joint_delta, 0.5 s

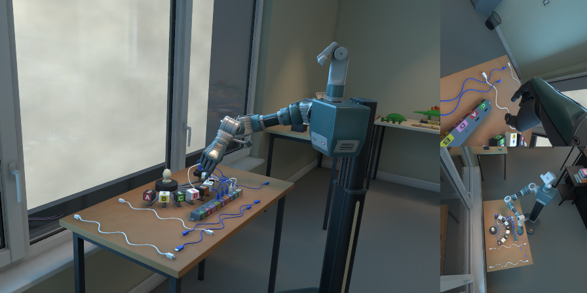R joints 65 33 -67 103 51 -67 0, 585 4 190, 29 -17 -94, 51 86 0, 16, tips 15 25 124, 15 69 126, 6 43 74, -10 40 66, -21 39 59. Torso joints 733. Base. Camera 959 1428 714, -27 -93 -26, -96 26 7

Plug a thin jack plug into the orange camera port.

R442670521625780559199499t499500500i500500499m500500500r500500499l500500500 B500500500
